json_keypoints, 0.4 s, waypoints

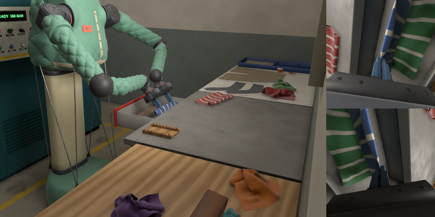R 565 143 766, 63 4 -77, 77 4 64, 3. L 555 300 767, 64 -5 -77, -77 -4 -64, 3. Base. Camera 1506 -1450 1393, -48 82 -32, 86 51 2
{"right": {"points": [488.6, 138.7, 859.1, 555.8, 142.9, 759.2, 573.6, 143.9, 773.8]}, "left": {"points": [478.5, 305.6, 859.0, 546.0, 299.2, 759.4, 563.7, 300.2, 773.9]}, "base": [0.0, 0.0, 0.000]}

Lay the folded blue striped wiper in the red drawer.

{"right": {"points": [455.4, 136.6, 825.7, 526.1, 140.5, 728.2, 542.4, 141.5, 742.5]}, "left": {"points": [445.4, 303.1, 824.9, 516.6, 297.1, 727.8, 533.4, 298.0, 742.7]}}
